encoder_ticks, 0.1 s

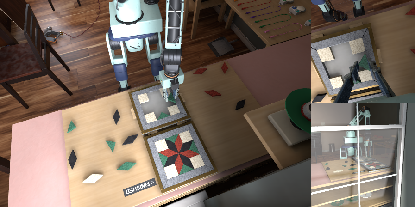R joints -41 45 -28 113 40 32 -25, 456 139 68, 0 0 -100, -18 98 0, 33. Torso joints 385. Base. Camera 960 16 870, -51 5 -86, 16 99 -4
1579,2564,1726,3330,2500,2408,1765,33,385,0,0,2048

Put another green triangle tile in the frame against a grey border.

1582,2570,1732,3328,2503,2404,1762,23,385,0,0,2048
